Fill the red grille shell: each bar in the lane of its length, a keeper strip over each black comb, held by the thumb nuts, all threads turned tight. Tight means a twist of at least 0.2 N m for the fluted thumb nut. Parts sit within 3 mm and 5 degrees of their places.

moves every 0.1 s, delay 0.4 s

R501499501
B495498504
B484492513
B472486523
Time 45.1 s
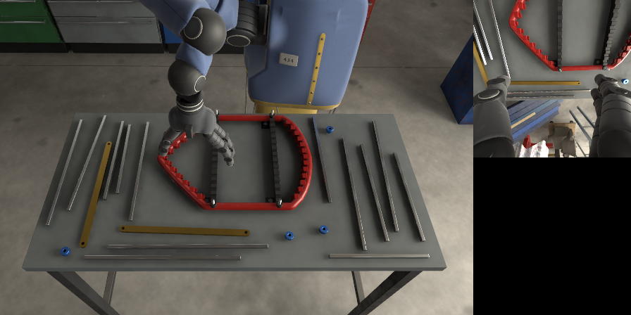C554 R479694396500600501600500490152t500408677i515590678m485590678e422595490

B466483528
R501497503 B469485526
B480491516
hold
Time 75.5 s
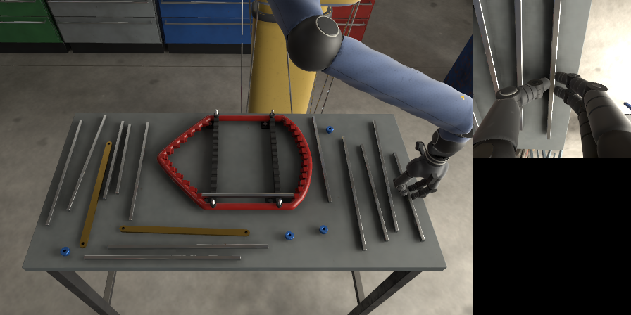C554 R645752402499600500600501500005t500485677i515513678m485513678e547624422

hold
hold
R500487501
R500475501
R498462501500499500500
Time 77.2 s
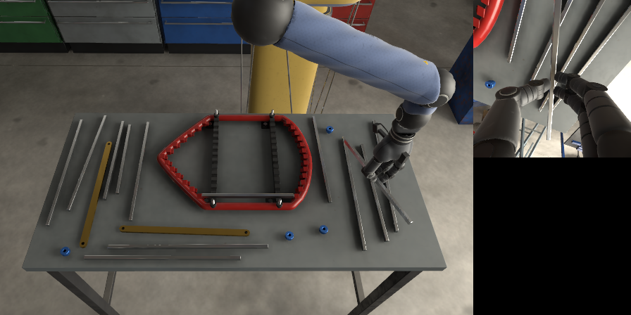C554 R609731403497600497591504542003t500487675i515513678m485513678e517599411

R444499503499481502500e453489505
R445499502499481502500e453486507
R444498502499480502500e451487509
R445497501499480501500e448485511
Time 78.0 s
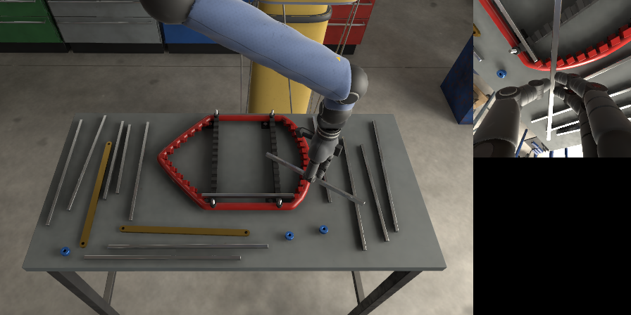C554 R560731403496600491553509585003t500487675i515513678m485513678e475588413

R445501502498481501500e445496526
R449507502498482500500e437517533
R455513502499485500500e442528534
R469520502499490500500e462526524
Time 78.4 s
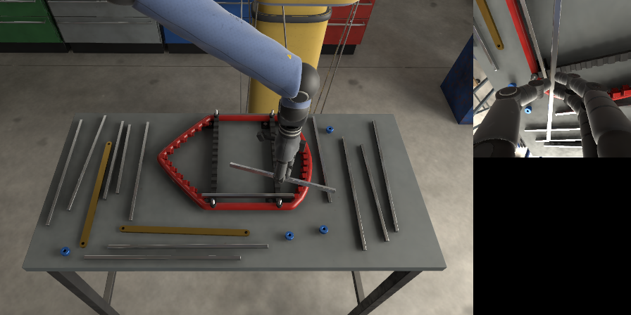C554 R536731404498599489527511596003t500487675i515513678m485513678e453583420

R486520500499495500500
R498513501
hold
Rt500525487i500477489m500477489
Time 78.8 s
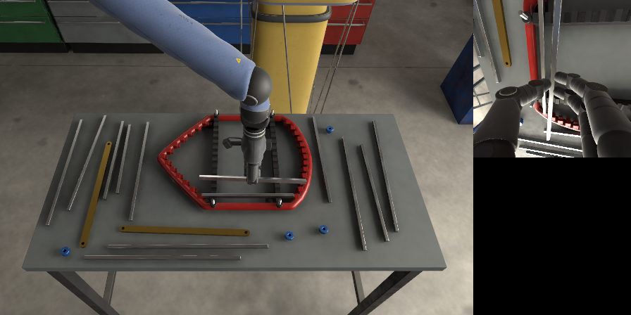C554 R516735404501599487503513599003t500487675i515513678m485513678e429587433

R500497501
hold
hold
hold
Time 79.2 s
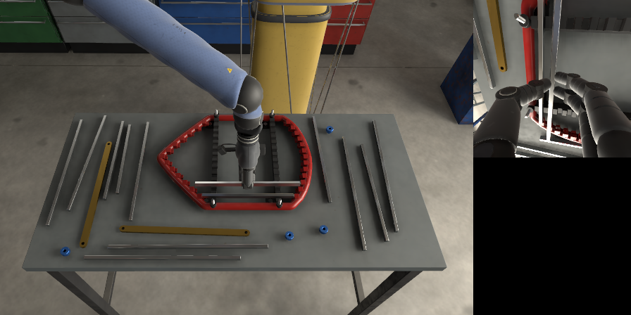C554 R514740404502599486501514599003t500487675i515513678m485513678e426592435

R503498500
hold
hold
hold
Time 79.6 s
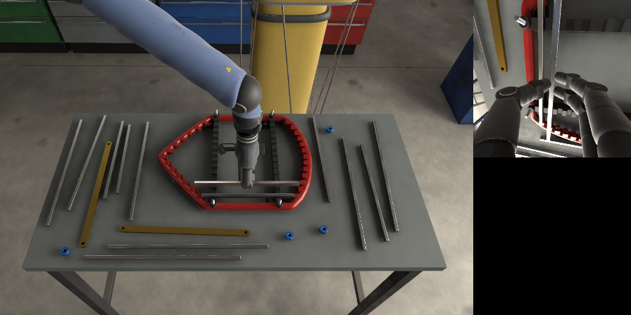C554 R513740404502599486501514599003t500487675i515513677m485513678e425592435

R500504501499499500500
R500509501
R500510501500499501500
R501508501
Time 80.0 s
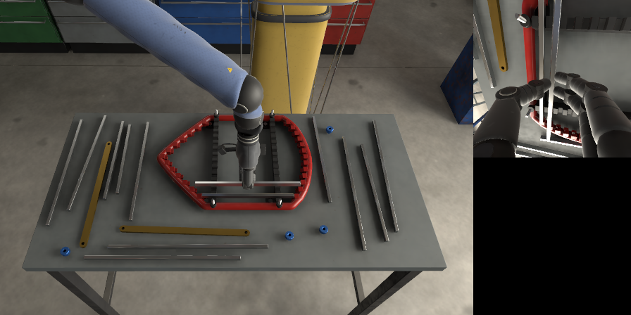C554 R514740404502599486501514599003t500487675i515513677m485513678e426592435

R501505501
R500502501
R499499501
R499499502
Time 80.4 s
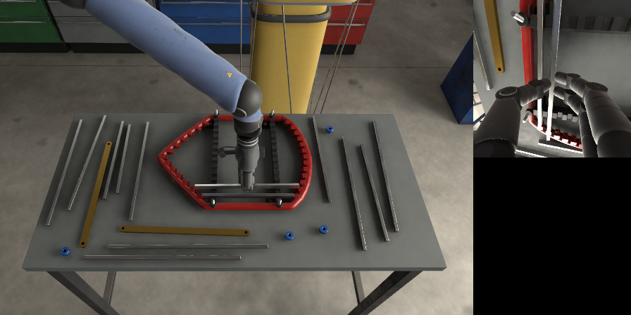C554 R514744404501599486499514599003t500487675i515513677m485513678e426594435

hold
R500498501
hold
hold
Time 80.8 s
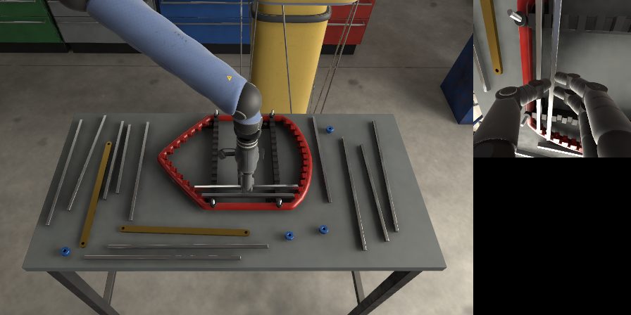C554 R513746404501599486499514599003t500487675i515513677m485513678e426596435

R500499501t500519491i500483492m500482492
Rt500507498i500494498m500494498
Rt500499500i500501500m500501500
Rt500498500i500502500m500502500
Rt500499499
hold
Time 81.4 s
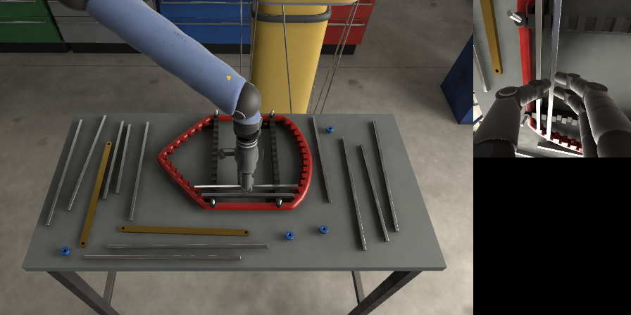C554 R513746404501599486499514599003t500487675i515513678m485513678e426596435

hold
hold
hold
hold
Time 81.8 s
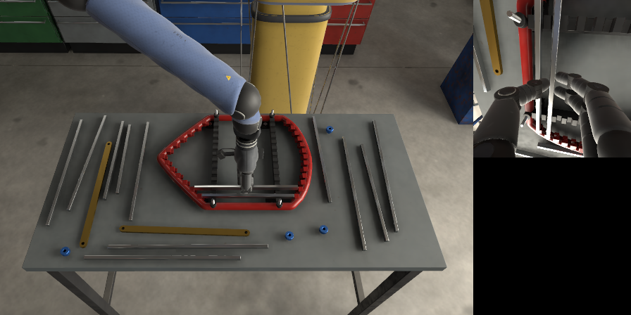C554 R513746404501599486499514599008t500484676i515515678m485515678e426596435

R502498501
R502496501
R501494502
R501491502
R502489503500501500500t500499501i500501500m500501500
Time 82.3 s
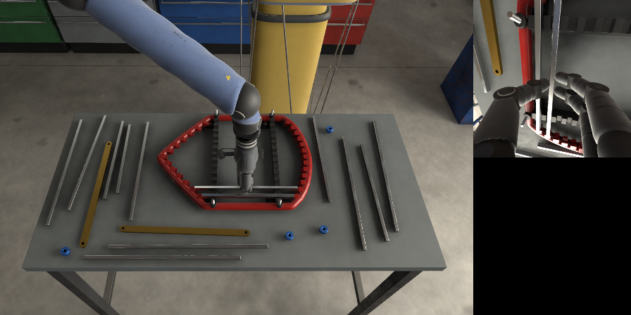C554 R513746404501599486499514599008t500484675i515515678m485515678e426596435

R509487506500505500500m500502500
R517487509501510500500t500498501
R525490512502515500500i500501500e520501487
R529495515502518500500e524503484
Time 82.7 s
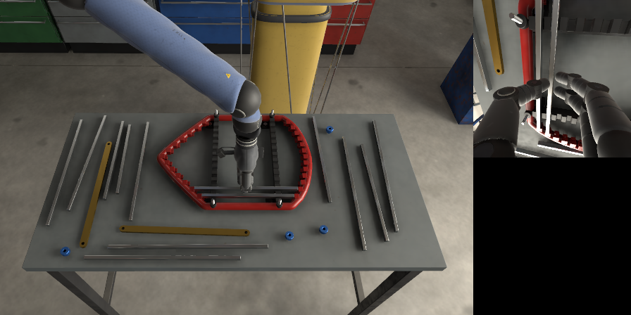C554 R513744404501599486499514599008t500484675i515515678m485515678e425595435

R531498516502519500500
R530498516502520500500
R530499516502520500500
R530499516502519500500
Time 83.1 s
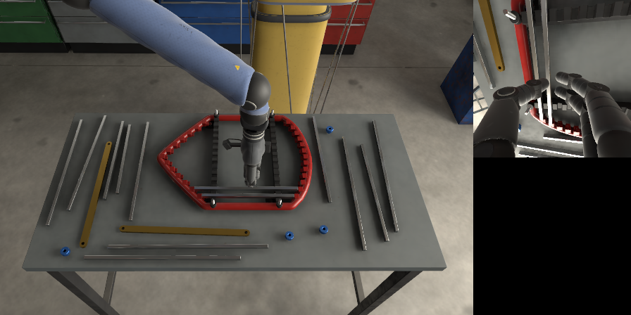C554 R519739407500599487513513598011t500483676i515516678m485517678e430593432

R531499516502519499500
R531499516502520499500e526509489
R530499516501520499500
R530499516501519499500
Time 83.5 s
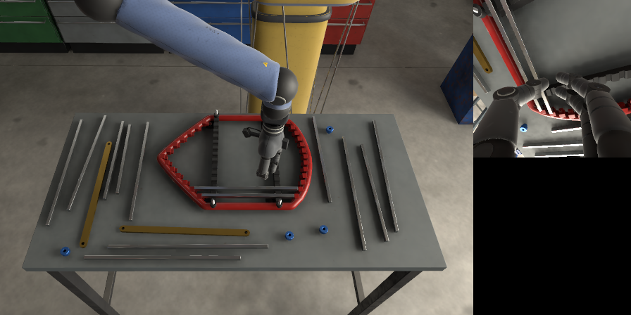C554 R531739414497599490540510591012t500482676i515516678m485517678e441597426

R530499517502519499500
R530499516502520499500
R530499516501520499500
R531499516501519499500
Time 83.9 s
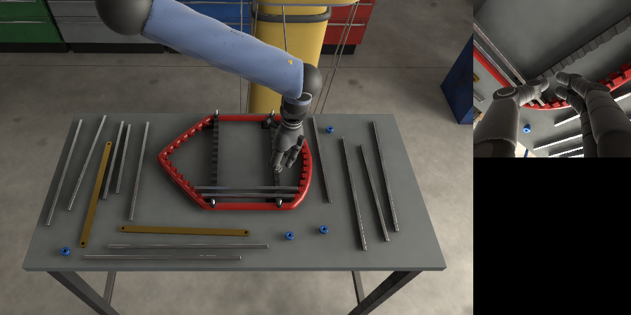C554 R543739420496600493565508576012t500482676i515516678m485517678e453601421

R530499516501519498500e521511496
R530499516501519498500e520510496
R530499516501520498500
R530500517501520498500e521511497
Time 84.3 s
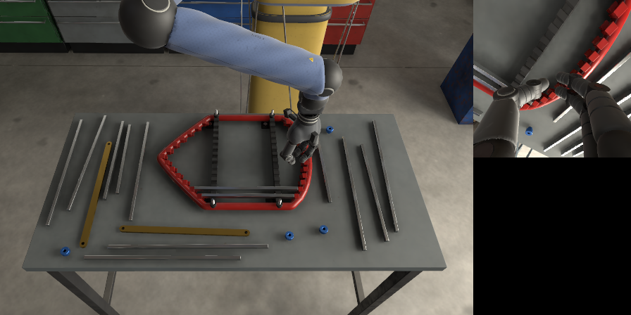C554 R556739427496600497584505554012t500482676i515516678m485517678e463607418

R529501515500518498500e526498494
R526504514500516499500e525497494
R520510511500512499500e516507498
R512514508500508499500e508512501
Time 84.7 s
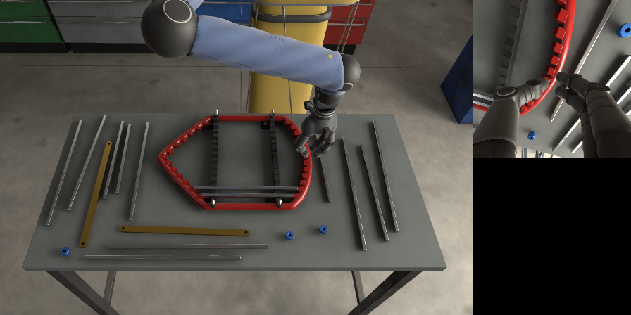C554 R568739434498600499596502528012t500482676i515516678m485517678e473612416

R505510503500504499500
R502503501
hold
hold
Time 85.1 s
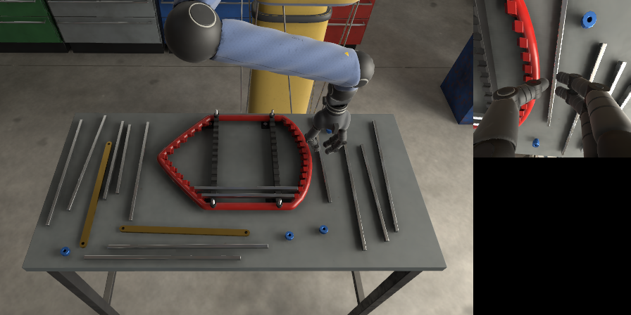C554 R579741439499600500600501505012t500482676i515516678m485517678e484613414

hold
hold
hold
R501499502
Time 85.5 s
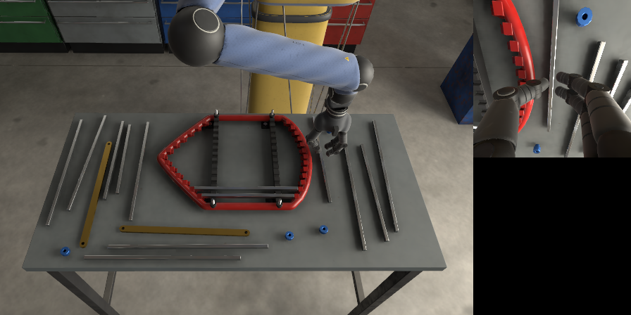C554 R580744440500600500600500502012t500482676i515516678m485517678e485615414

hold
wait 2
R501508500t500498500i500502500m500502500
R500515500501500501500
R500517501m500501500
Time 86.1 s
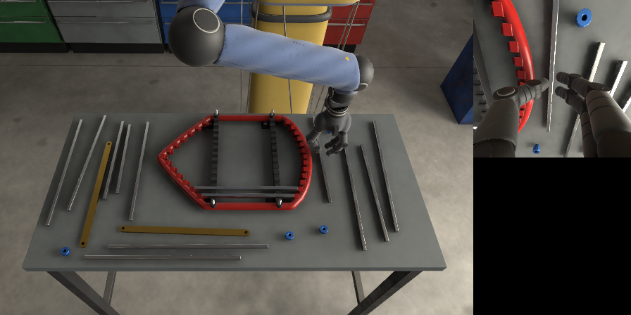C554 R580744440500600500600500502012t500482676i515516678m485517678e485615414

R500513501
R501508501
R501504501
hold
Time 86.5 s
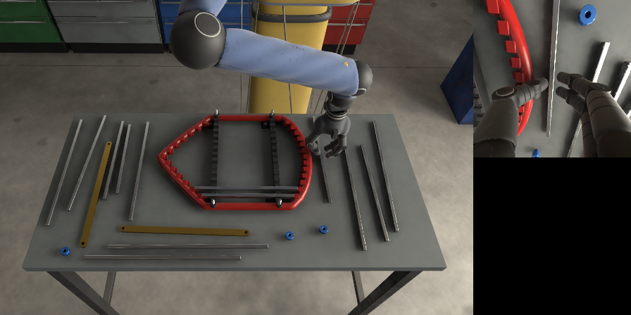C554 R580749440499600501600501502015t500481676i515518678m485518678e485617415

R501500501
hold
hold
Rt500505500i500496500m500495500
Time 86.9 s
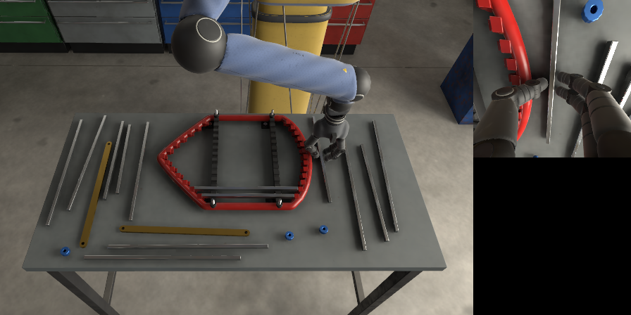C554 R580752440499600501600501502015t500480676i515518678m485518678e486620415

hold
Rt500505500i500496500m500495500
Rt500499500i500496500m500495500
Rt500499500i500495500m500500499
Rt500506498i500497499m500496498
Rt500518492i500490495m500489495
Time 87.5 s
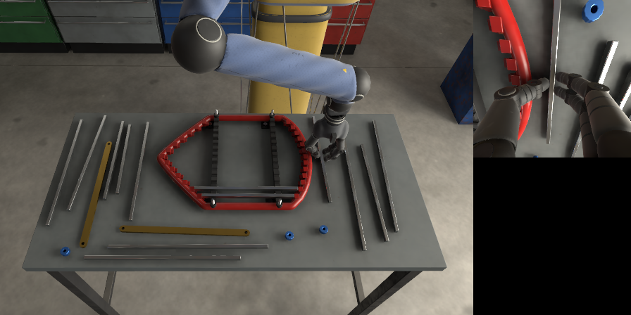C554 R580752440499600501600501502008t500484677i515515678m485515678e485620415

Rt500527486i500483491m500481491
Rt500528485i500479490m500478490
hold
hold
R501488501
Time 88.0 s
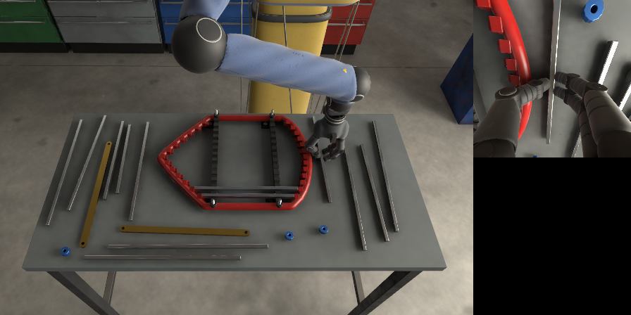C554 R580752440499600501600501502004t500486676i515513678m485513677e486621416

R501476501
R500463500e496474495
R497456500500498501500e494467494
R488459496500491501500e486465496
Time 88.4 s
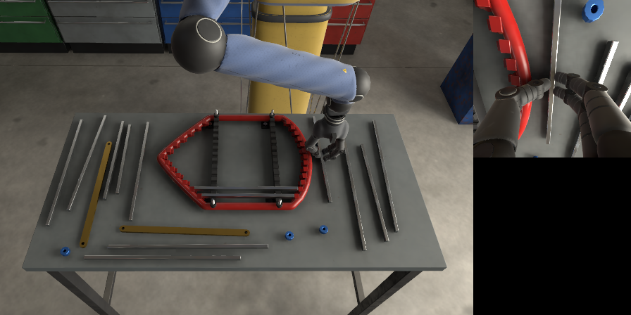C554 R580752440499600501600501502003t500487675i515513677m485513677e485621416

R479470492500485502500e479471499
R473483488500482502500e477478502
R472492488500481502500
R472498488499481502500
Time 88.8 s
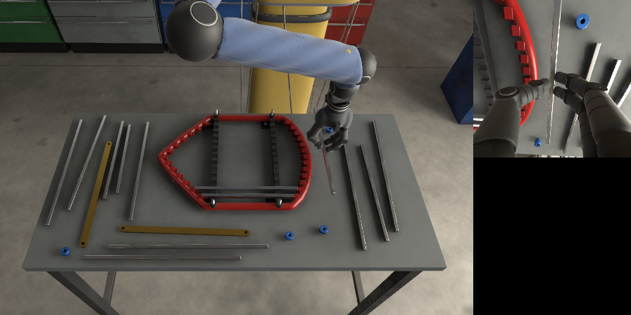C554 R578737439499600500600501504003t500487675i515513677m485513677e484611414

R473498489499481502500
R473498489499481502500
R472498490499481502500
R472499490499481502500e476490507
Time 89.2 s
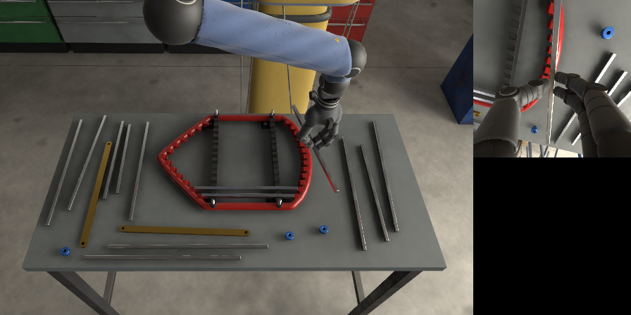C554 R567731434497600499595503530003t500487675i515513677m485513677e475601414

R472499489498481502500e477488507
R473498488498481502500e475490508
R472498489498481502500e471491509
R472498489499481501500e471490511
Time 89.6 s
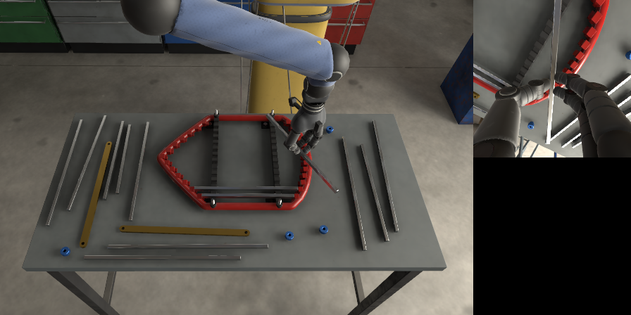C554 R555731429496600497583505556003t500487675i515513677m485513677e465597416

R472499489499481501500e471491512
R472498489498482501500e469492513
R472499490498482501500
R472498489498481501500
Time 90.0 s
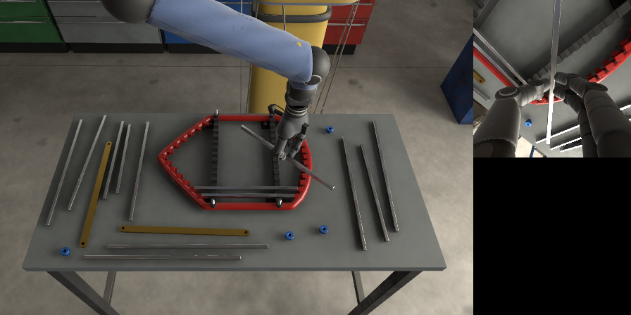C554 R542731424495600493564508576003t500487675i515513677m485513677e455592419

R472497488498481500500
R472499489498481500500e467492518
R472501490498481500500
R474506490498482501500t500526486i500478489
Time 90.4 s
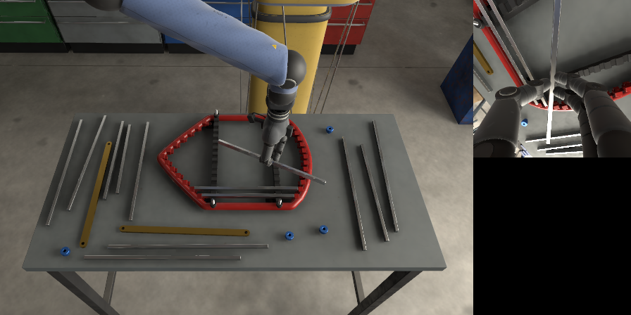C554 R530731419496599490541510591003t500487675i515513677m485513677e443589424

R477513491498484500500
R484519494499489500500e474528519
R492520497499495500500e483532514
R498514501e492518506
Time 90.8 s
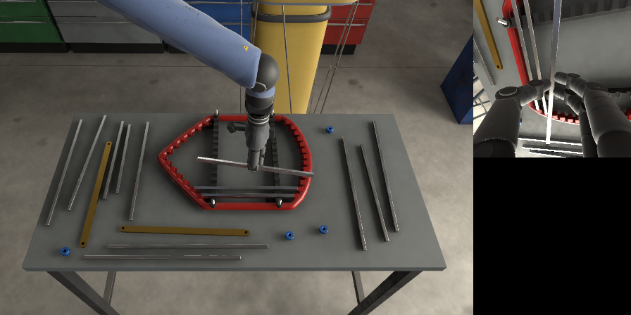C554 R518732414500599487514513598003t500487675i515513677m485513677e431585431

Re498504502
R502499502
hold
R501499501
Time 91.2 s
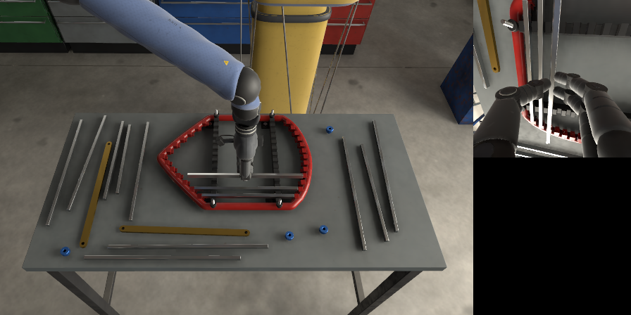C554 R512740411502599486500514599003t500487675i515513677m485513677e422594437

R501504501500499500500
R501508501501499499500
R501509501
R501507500
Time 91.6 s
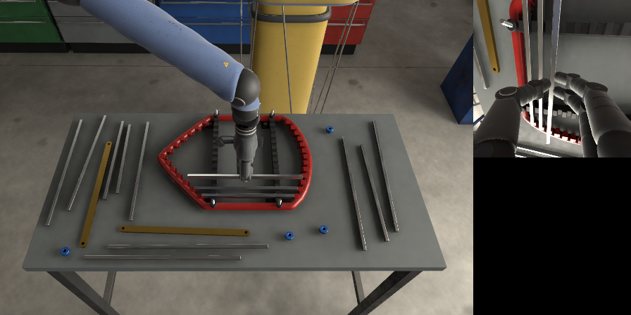C554 R512740411501599486501514599003t500487675i515513677m485513677e422594438

R500505500
R500502501
R499500502
hold
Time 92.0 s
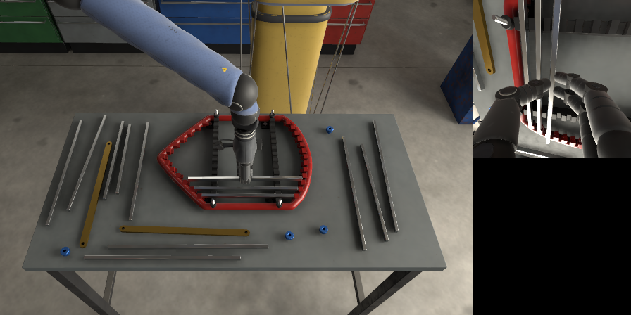C554 R512744411503599487500513599003t500487675i515513677m485513677e422597438

R500498501
hold
hold
hold
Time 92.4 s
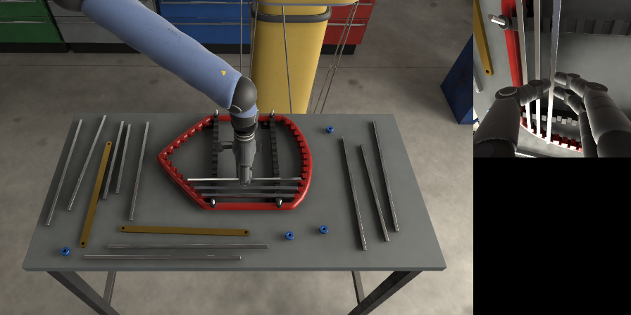C554 R512746411503599487500513599003t500487675i515512677m485513677e422598438

R501499501t500513494i500489495m500489496
Rt500501500i500499500m500499500
Rt500499500i500501500m500501500
Rt500499500i500501500m500502500
hold
Rm500500499
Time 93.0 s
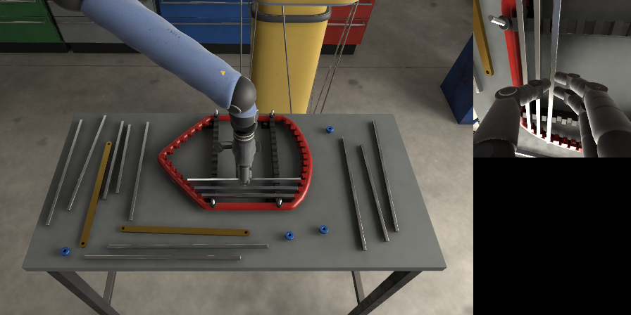C554 R512746411503599487500513599004t500486676i515513677m485513678e421598438

Rt500500499
hold
hold
hold
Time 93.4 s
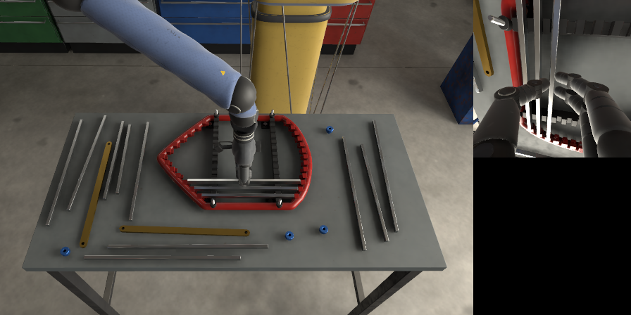C554 R512746411503599487500513599008t500484676i515515678m485515678e421598438

R501497502
R501495502
R501493502
R501490502t500500501i500501500
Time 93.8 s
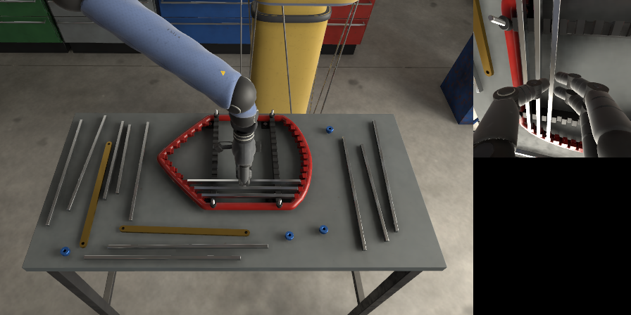C554 R512746411503599487500513599008t500484675i515515678m485515677e421598438

R495487502500497500500t500499501m500501501
R486486503500492501500t500498501i500502500
R475489506501487501500m500501501
R467493508502483501500m500501500e466498529
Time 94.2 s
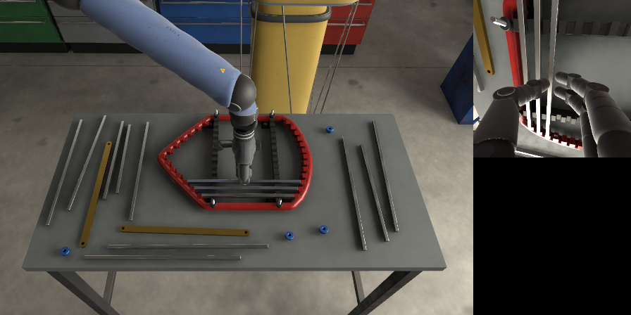C554 R512744411503599487500513599008t500484675i515515678m485515677e421597438

R463496508502481501500e462505535
R462498508501481501500e468502533
R463499508501481501500
R464499508502480501500e472502532
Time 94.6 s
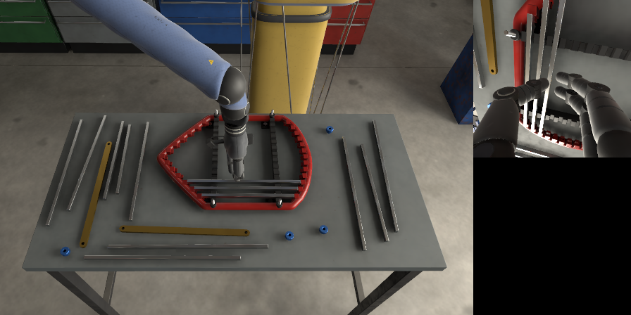C554 R504739413504599488486512598011t500483676i515516678m485516678e415593443

R463499507502480501500e471506535
R463498508501481501500
R463498509501481502500
R463499509501480502500
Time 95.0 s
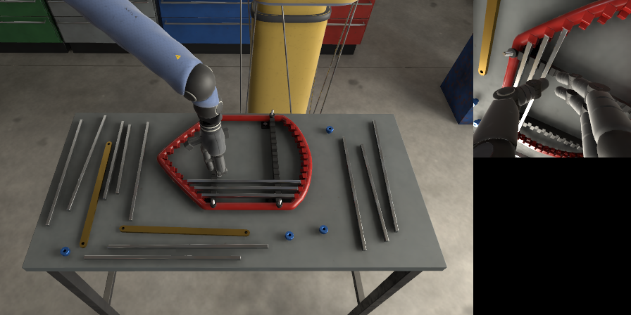C554 R488739416506599491459510591011t500482676i515516678m485517678e401593456

R463499507501480502500
R463498507501481502500e481504530
R463498508501481502500
R463499509501481502500
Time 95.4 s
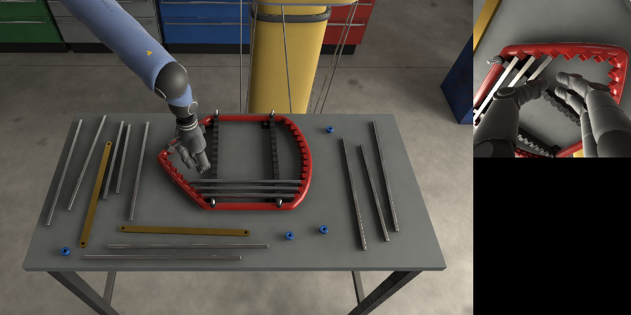C554 R472739419506600495434508575011t500482676i515517678m485517678e391593469

R464498508501480502500
R463499508500480503500
R464499508500481503500e488503525
R463499509500481502500e489505526
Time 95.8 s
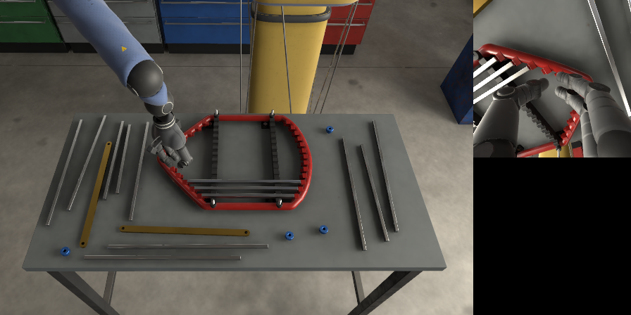C554 R456739422505600498416505554011t500482676i515517678m485517678e383593481

R464500509500481502500e490502524
R466501508500482502500
R473506507500485502500
R481512504500490502500
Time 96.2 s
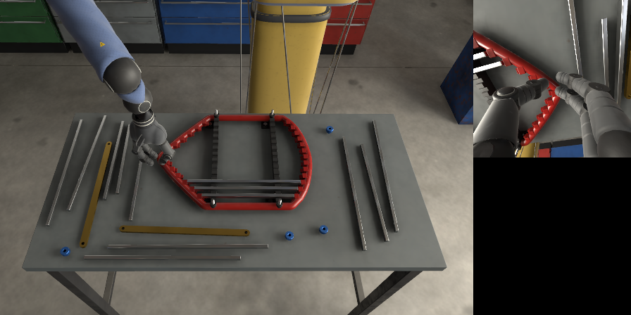C554 R440739425503600500404503527011t500482676i515517678m485517678e378592491

R490512502500494501500
R497506501
hold
hold
